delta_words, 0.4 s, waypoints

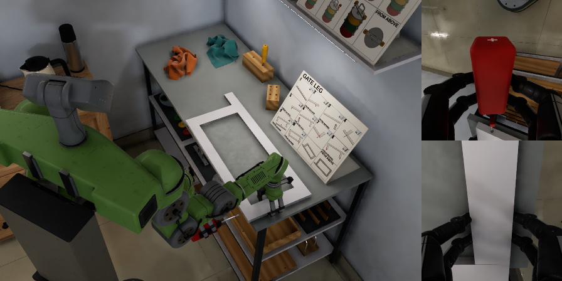R 225 1449 997, 0 100 0, 44 0 -90, 52, tips 19 -34 145, 18 34 146, -18 34 145, -18 -34 145. L -27 1448 888, 37 91 -19, -41 34 85, 34, tips 19 25 145, 18 -26 144, -18 -25 144, -18 26 145. Base. Camera 1463, -1 73 68, 100 1 0

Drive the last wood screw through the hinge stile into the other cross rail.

R right 0 ccw 1 close 3t500499500i500501501m500501501r500499501 L left 8 near 4 tipaway 0 close 15t500455471i500559455m500558455r499441454 B500500500
